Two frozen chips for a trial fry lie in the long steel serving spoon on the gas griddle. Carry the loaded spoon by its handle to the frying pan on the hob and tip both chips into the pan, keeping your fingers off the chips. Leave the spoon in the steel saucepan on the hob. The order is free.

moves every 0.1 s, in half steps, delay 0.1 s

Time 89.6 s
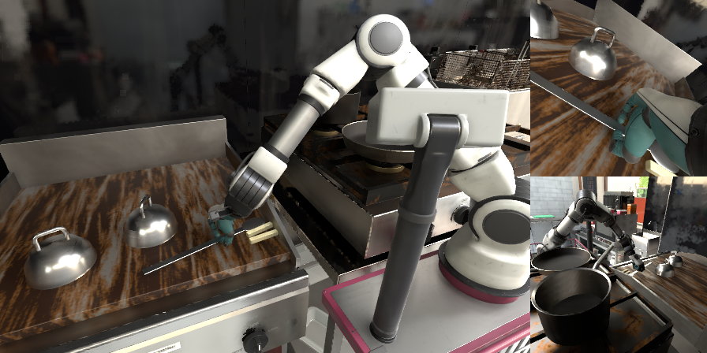C527 R471624399495600497442499582005t518532606i519561608m507545563r490542556e557510411

R488496472500506500500
R481498475500506500500
R479498476500508500500
R482498477500508500500
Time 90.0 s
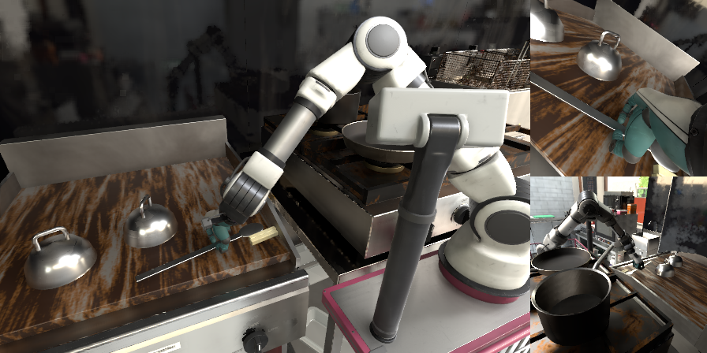C527 R469624394494600497445499584005t518532606i519561608m507545563r490542556e554511408

R493496477500508500500
R507496475500506500500
R516496476500506500500
R519498477500506500500
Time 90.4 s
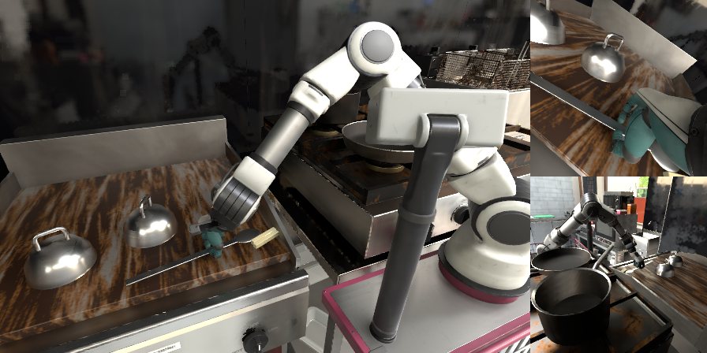C527 R467624390494600497450499587005t518532606i519561608m507545563r490542556e551513405

R521498478500508500500
R524496484500506500500
R522496486500506500500t501508496i501490494m500500499r500501500
R521498487500506500500
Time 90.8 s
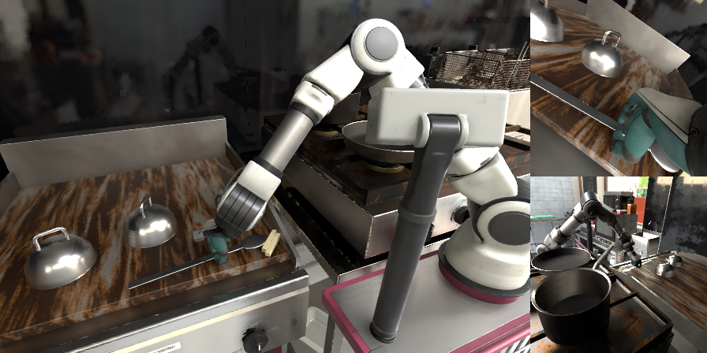C527 R472624385494600498454500589005t518532606i519561608m507545563r490542556e552511402

R519498488
R514498492500504500500
R504498498
R496498506
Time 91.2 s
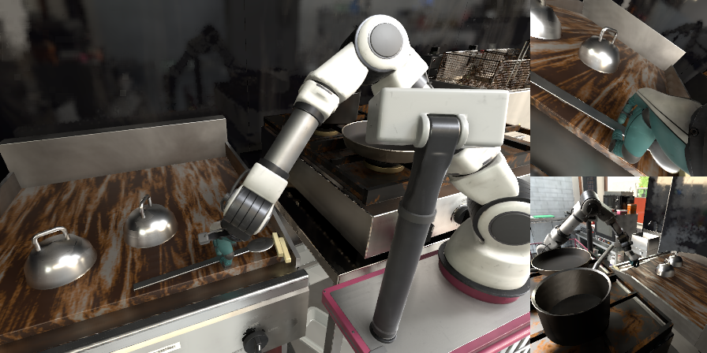C527 R474624383494600498457500590005t518532606i519561608m507545562r490543556e552511401

R488498518e495510515
R483498527
R479498539500498500500
R479496548
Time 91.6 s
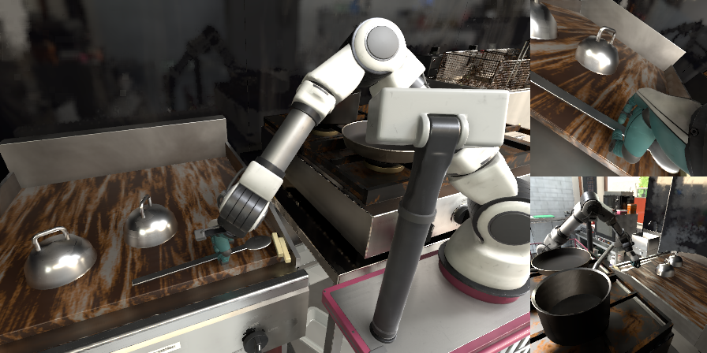C527 R472624387494600497457500591005t519532606i519561608m507545562r490543556e552512404

R481496553
R486496549500498500500
R497496545
R509496537
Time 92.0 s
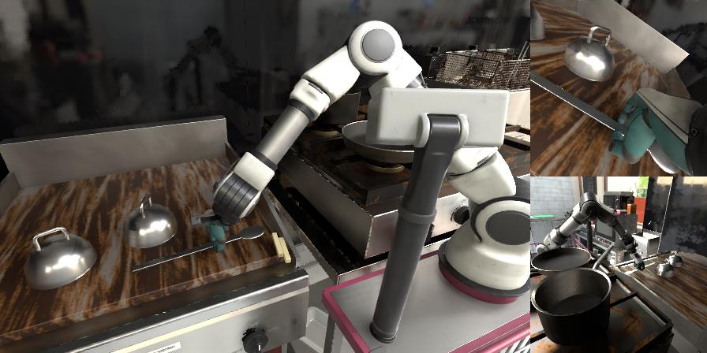C527 R468624397495600497456500590005t519532607i519561608m507545562r490543556e552513408

R519496529501502502500
R522496517
R521496509502502499500e510494509
R515498505
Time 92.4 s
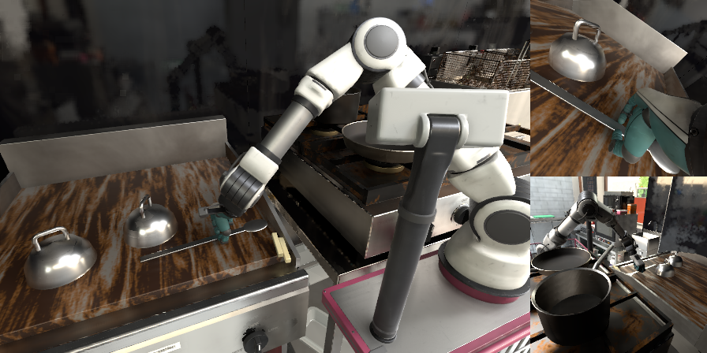C527 R471624404494600497457500590005t519532607i519561608m507545562r490543556e556511410

R509498501500502500500
hold
hold
R504496494500502500500
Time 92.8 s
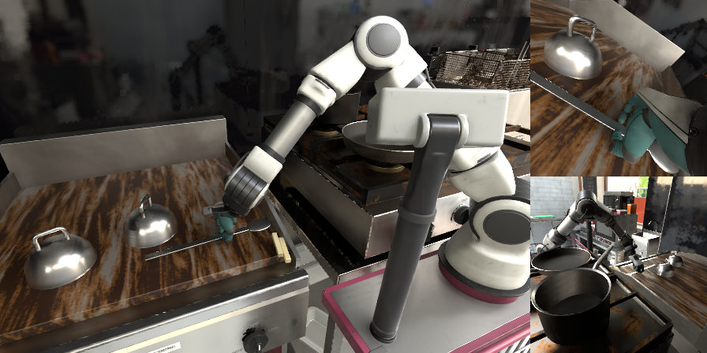C527 R473624404494600498458500591005t519532607i519561608m507545562r490543556e556511411

R508496488500504500500
R510496478500506500500
R513496473500508500500
R511496474500508500500
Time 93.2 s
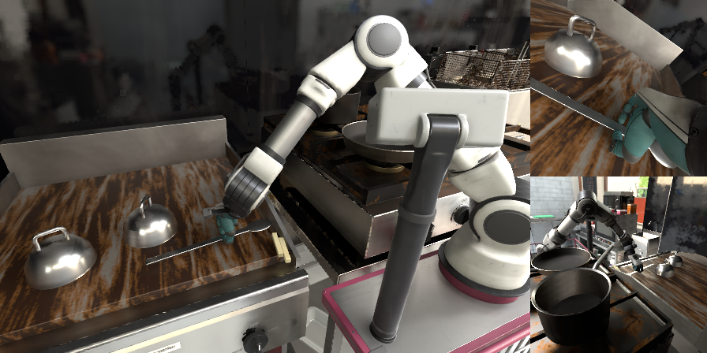C527 R474624402494600498460500592005t518532607i519561608m507545562r490543556e556510410

R509498479500506500500
R507498480500504500500
R507496480500504500500
R505496481500504500500
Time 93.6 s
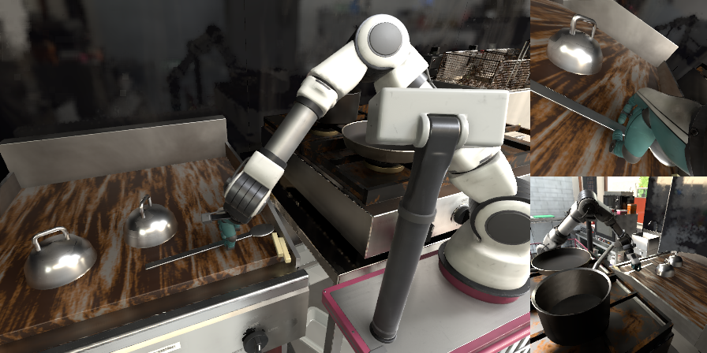C527 R475624397494600498464500593006t518532607i519561608m507545562r490543556e555510407

R504498483500504500500
R505498485
R502498488
R495496493
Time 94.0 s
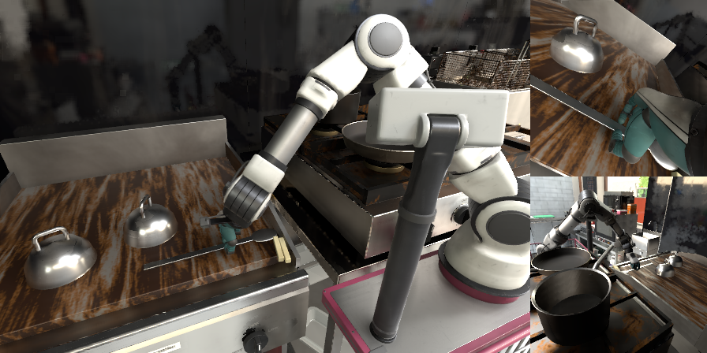C527 R476624394494600498466500594006t519532607i519561608m507545562r490543556e554510406

R490496496500498500500t499508496
R480496493
R473496487498496501500
R472496475498496501500
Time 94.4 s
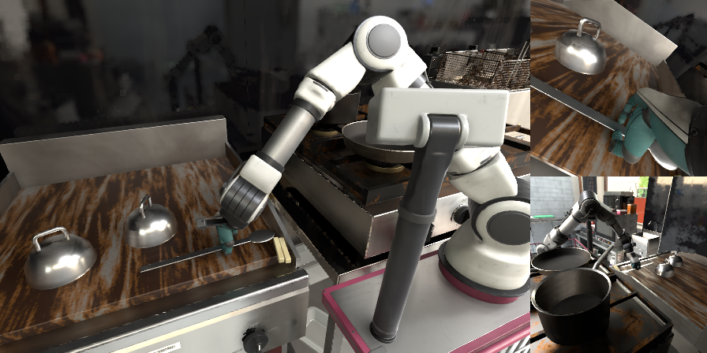C527 R474624393494600498465500594006t518532607i519560608m507545562r490543556e553511405

R477496466498494501500
R490494456501494502500e489508489
R506496452501492502500
R516496446499490503500
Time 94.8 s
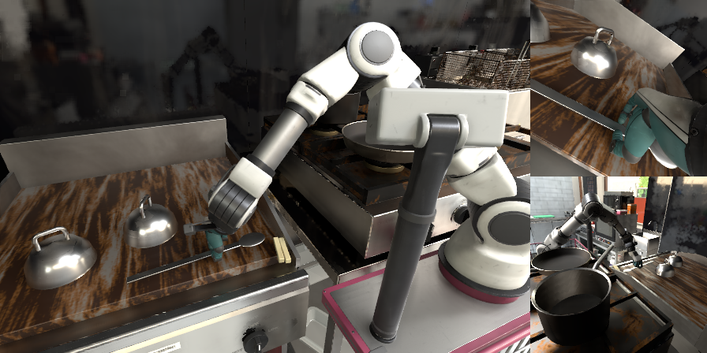C527 R469623386494600497461501592006t518532607i519560608m507545562r490543556e550513402

R519496442498490501500
R520496444500492500500
R518496445500490500500
R519494447500490500500
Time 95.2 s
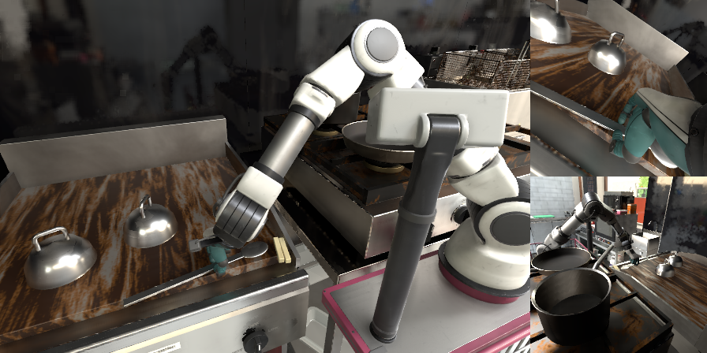C527 R472623375494600496456501590006t518532607i519560608m507545562r490543556e549512399

R520496448500490500500
R521498457498488501500
R520498466498488501500e503496497
R519498473500488500500
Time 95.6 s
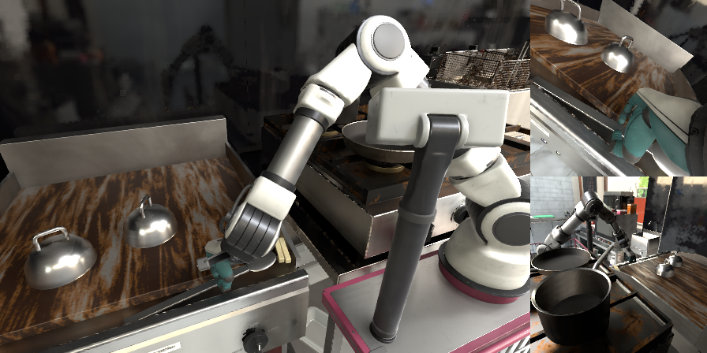C527 R476623364494600495448501585006t519531607i519560607m507545562r490543556e550510394

R516500480500490500500
R514504488498494501500
R511506495
R506506500
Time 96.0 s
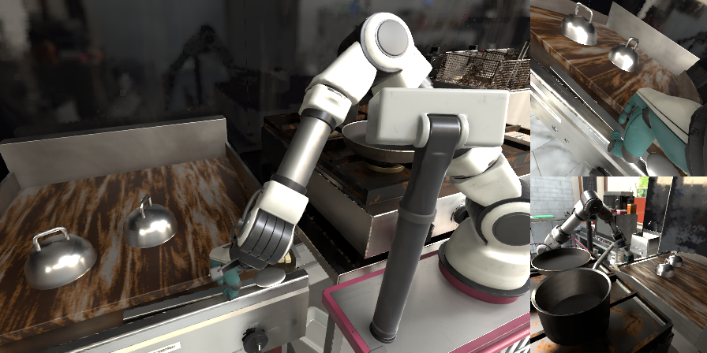C527 R479624361493600494444501583007t520531608i518560607m507545562r490543556e550510394

R504504500500498500500t497510494i501491496
hold
hold
hold
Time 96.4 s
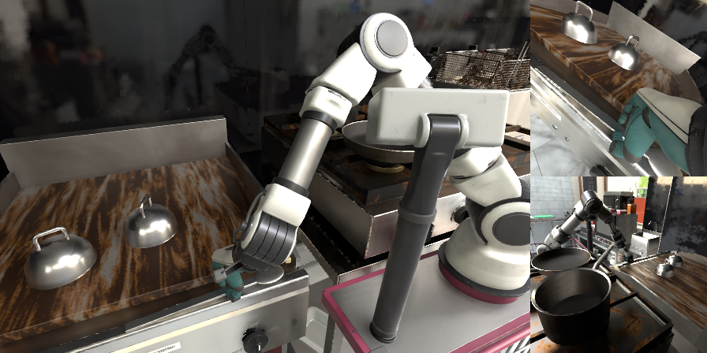C527 R479625361493600494443501582006t517531607i518560607m507545562r490543556e550510394

R502498499499498503500
R501500502
R500502504496498502500
R500502504496496502500
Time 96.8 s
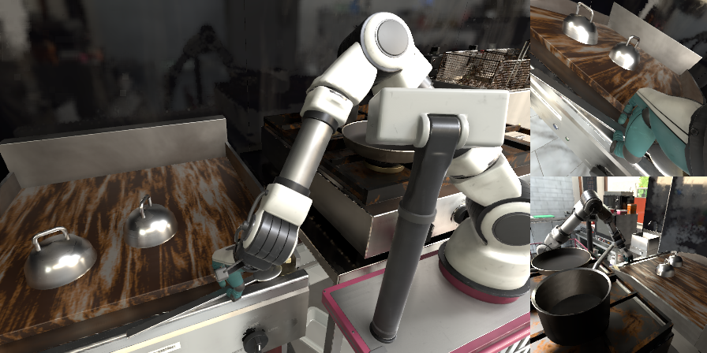C527 R479625361492599493442501582006t517532607i518561608m507545562r490543556e551510395

R499504509496494502500
R500504511496494502500
R505502511
R509502507500498500500
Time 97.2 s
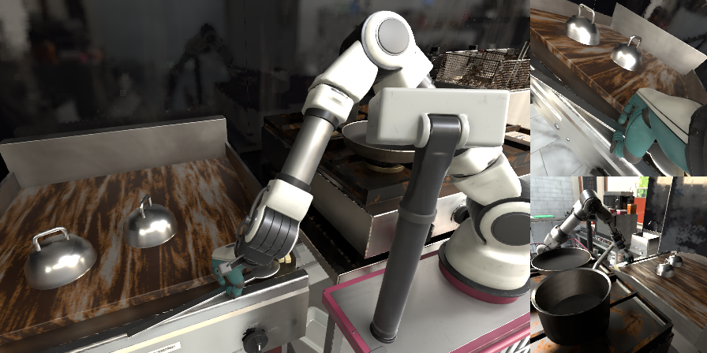C527 R479625363492599490439503580006t517532607i518561608m507545562r490543556e552509397

R511502506
R513502505
R513502505
hold
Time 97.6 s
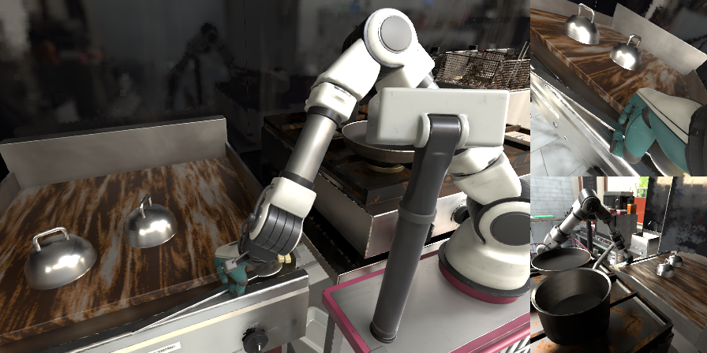C527 R481625364492599490439503579006t517532606i518561608m507545562r490543556e553508398

hold
hold
R504500500
R507500501
R512498504
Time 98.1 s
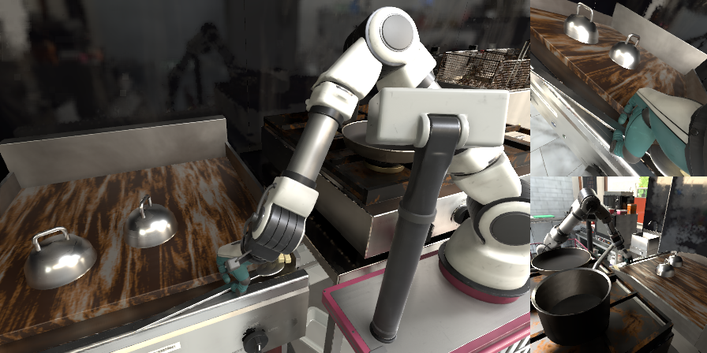C527 R482625364492599490439503579006t517532606i518561608m507545562r490543556e554507398

R518498506
R520498507
R520498507
R518498508
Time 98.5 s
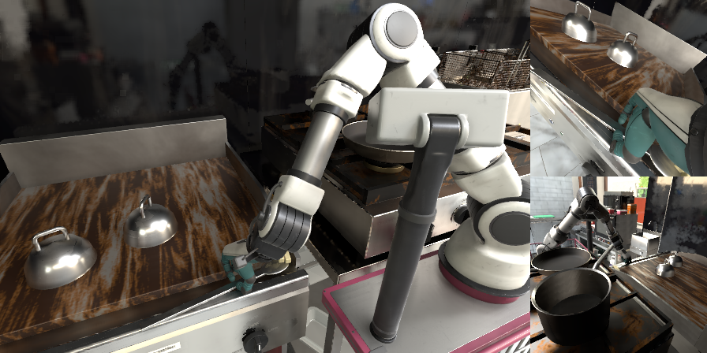C527 R485625366492599490439503579006t517532606i518561608m507545562r490543556e556506398

R518498508
R515498505
R512498502
R509498501500498500500
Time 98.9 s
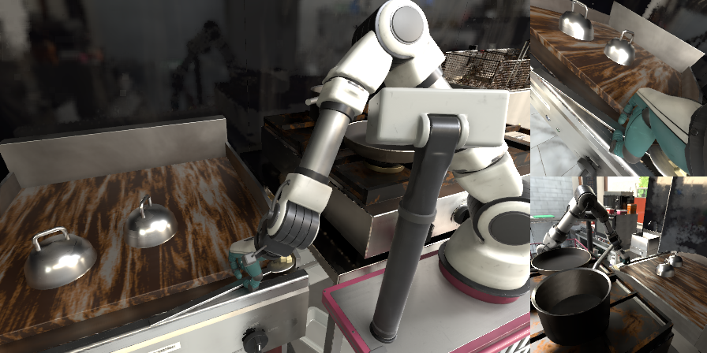C527 R488625367492599490439503579006t518532607i518561608m507545562r490543556e558504398

R506496500499496498500
R506494498501496497500
R505492496502494495500
R507490491502490495500
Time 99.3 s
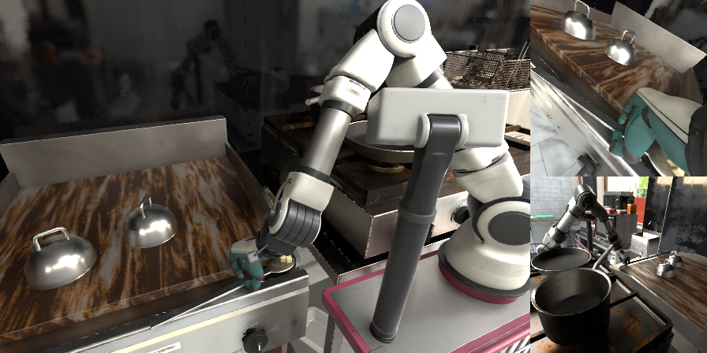C527 R489625367493599489437504578006t518532607i518561608m507545562r490543556e558504399

R509492490500486496500
R511492489499484498500
R510494492499482498500
R511494491499482498500
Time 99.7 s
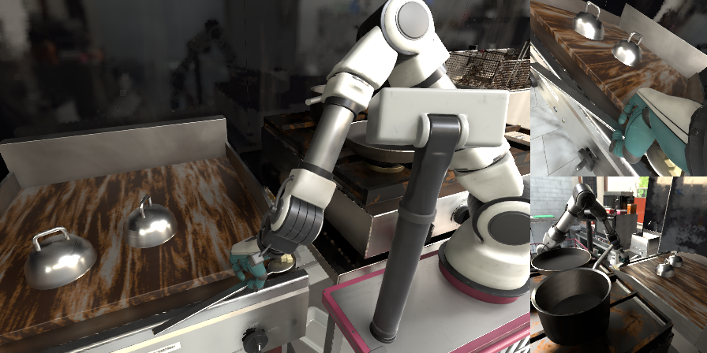C527 R490624365497599489431506572006t518532607i518560608m507545562r490543556e560503399

R511494491497482499500i502490495e511496515
R511494491497482499500
R512496493497482499500
R510496494499486498500
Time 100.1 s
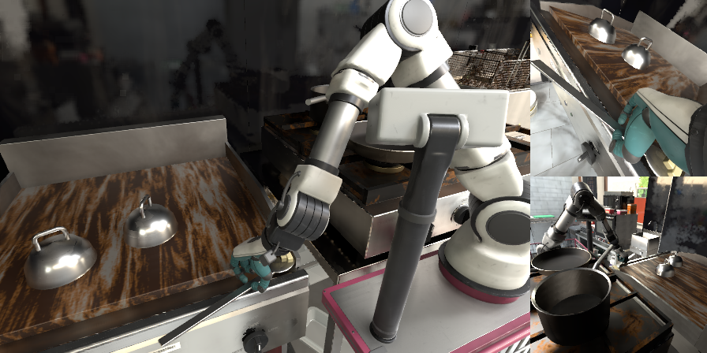C527 R492624363500599488422507562006t518532607i518560608m507545562r490543556e562502401

R507496497500492500500
R504496498500496500500
hold
hold
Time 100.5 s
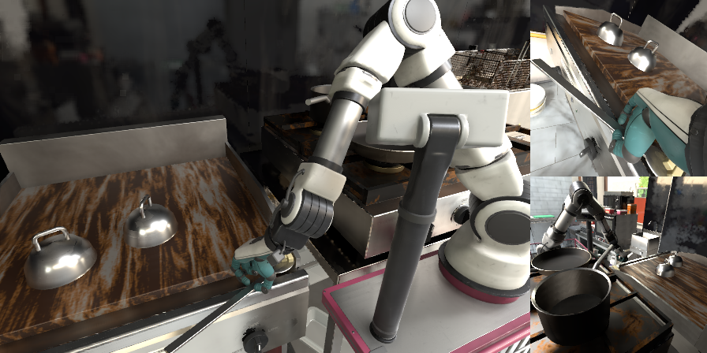C527 R494623362501599488418508557006t518532607i518560608m507545562r490543556e564501402

R500498500503502501500
R498500501507506501500
R496502502509512501500
R494502502511514500500
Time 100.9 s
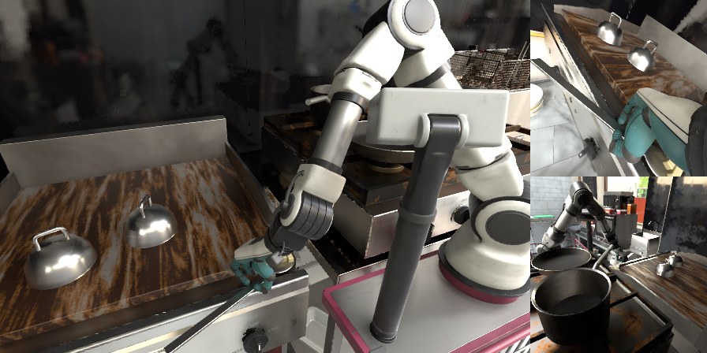C527 R493624362501600491420506559006t518532607i518560608m507545562r490543556e562502400

R494498502508512499500
R496494502506508498500
R499492503504504498500
R498492501503502497500
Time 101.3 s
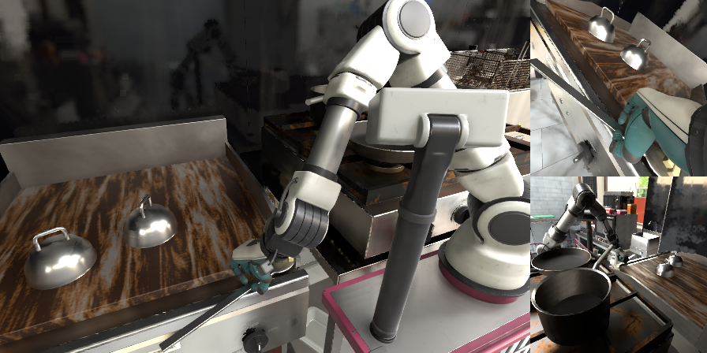C527 R492624363501600495425504566006t518532607i518560608m507545562r490543556e560503398

R500492500
hold
hold
hold
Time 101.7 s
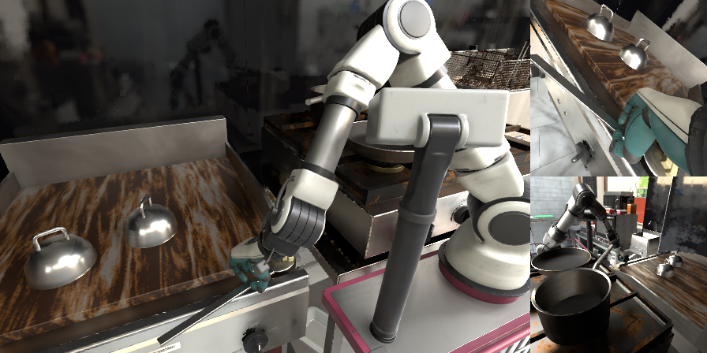C527 R492623363503600496425504566006t518532607i518560608m507545562r490543556e560503397

R502498499500504500500t499511494i503488492
R502498499500510500500i503487492
R501498497500512500500
R499498498502510499500
R500496500
